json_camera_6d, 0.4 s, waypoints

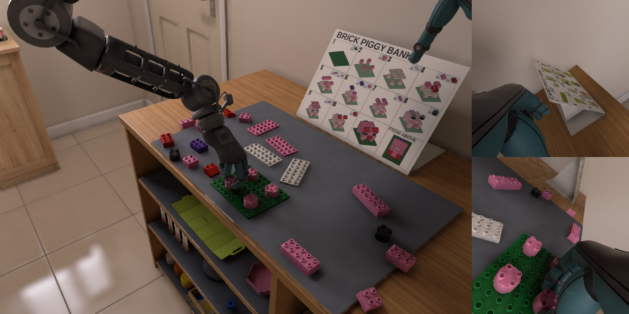R -9 54 914, 0 84 55, 61 44 -66, 24, tips 15 25 124, 24 64 125, 6 65 125, -10 43 55. L 316 -131 538, 1 82 58, -60 -45 66, 96, tips 15 12 123, 21 -106 124, 4 -106 125, -13 -107 122. Base. Camera 614, -1 -82 -58
{"right": {"position": [-0.009, 0.054, 0.914], "rotation": [0.794, -0.334, 0.508, 0.608, 0.437, -0.663], "gripper": 0.024, "thumb": [0.015, 0.025, 0.124], "index": [0.024, 0.064, 0.125], "middle": [0.006, 0.065, 0.125], "ring": [-0.010, 0.043, 0.055]}, "left": {"position": [0.316, -0.131, 0.538], "rotation": [-0.797, 0.357, -0.487, -0.604, -0.453, 0.655], "gripper": 0.096, "thumb": [0.015, 0.012, 0.123], "index": [0.021, -0.106, 0.124], "middle": [0.004, -0.106, 0.125], "ring": [-0.013, -0.107, 0.122]}, "base": [0.000, 0.000, 0.000]}

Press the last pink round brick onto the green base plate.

{"right": {"position": [-0.009, 0.059, 0.918], "rotation": [0.794, -0.337, 0.506, 0.608, 0.453, -0.652], "gripper": 0.009, "thumb": [0.015, 0.045, 0.119], "index": [0.022, 0.056, 0.123], "middle": [0.006, 0.054, 0.121], "ring": [-0.010, 0.043, 0.055]}, "left": {"position": [0.316, -0.131, 0.538], "rotation": [-0.797, 0.357, -0.488, -0.604, -0.453, 0.655], "gripper": 0.096, "thumb": [0.015, 0.012, 0.123], "index": [0.021, -0.106, 0.124], "middle": [0.004, -0.106, 0.125], "ring": [-0.013, -0.107, 0.122]}, "base": [0.000, 0.000, 0.000]}
